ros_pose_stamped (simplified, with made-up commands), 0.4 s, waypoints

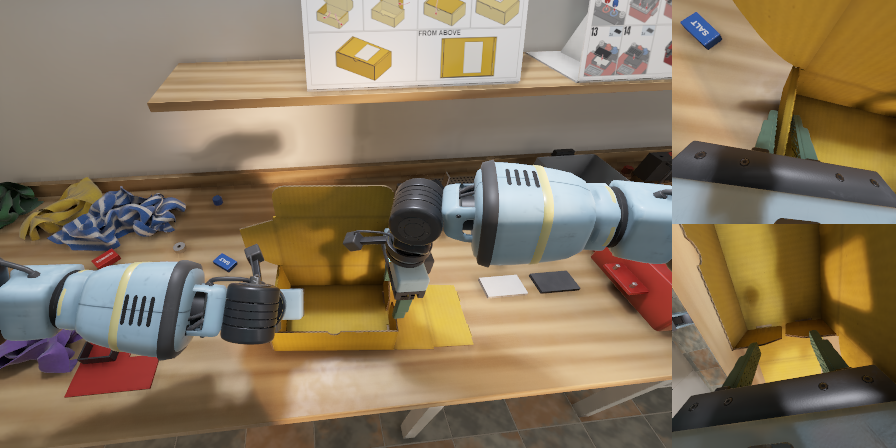R 464 -109 81, 0 1 -100, 100 8 0, 69. L 479 110 35, 57 -1 -82, 1 -100 2, 20. Base. Head 0 46. Camera 163 0 571, 70 0 -71, 0 -100 0
right_pose: {position: {x: 0.4642, y: -0.1090, z: 0.0812}, orientation: {x: -0.678, y: -0.735, z: -0.005, w: 0.004}}
right_gripper: {position: 0.0689}
left_pose: {position: {x: 0.4789, y: 0.1100, z: 0.0346}, orientation: {x: 0.954, y: 0.010, z: 0.299, w: 0.008}}
left_gripper: {position: 0.0196}
base: {forward: 0.0000, left: 0.0000, turn_left: 0.000}
head: {pan: -0.001, tilt: 0.795}

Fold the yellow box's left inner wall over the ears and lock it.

right_pose: {position: {x: 0.4642, y: -0.1118, z: 0.0656}, orientation: {x: -0.678, y: -0.735, z: 0.001, w: 0.002}}
right_gripper: {position: 0.0695}
left_pose: {position: {x: 0.4819, y: 0.1146, z: 0.0323}, orientation: {x: 0.954, y: 0.010, z: 0.300, w: -0.003}}
left_gripper: {position: 0.0132}
base: {forward: 0.0000, left: 0.0001, turn_left: 0.000}
